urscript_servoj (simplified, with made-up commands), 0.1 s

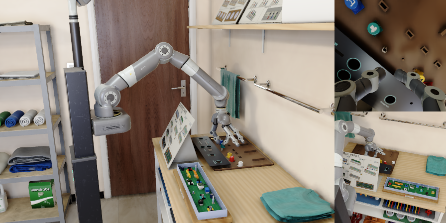R joints -6 53 -26 85 12 55 17, 676 -124 76, 0 -2 -100, 50 -87 2, 15, tips 0 -21 176, 30 124 157, 0 18 178, -30 125 157. Torso joints 822. Base. Camera -190 -1717 738, 31 92 -26, 94 -33 -4
servoj([-0.1119, 0.9306, -0.4519, 1.4882, 0.2175, 0.9620, 0.2884])
rq_move(229)
set_thumb([0.000, -0.021, 0.176])
set_index([0.030, 0.124, 0.157])
set_middle([0.000, 0.018, 0.178])
set_ring([-0.030, 0.125, 0.157])
set_torso([0.822])
set_base([0.000, 0.000, 0.0000])

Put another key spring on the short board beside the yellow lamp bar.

servoj([-0.1389, 0.9630, -0.4508, 1.4503, 0.2309, 0.9614, 0.3383])
rq_move(230)
set_middle([0.000, 0.018, 0.179])
set_base([0.000, 0.000, -0.0005])
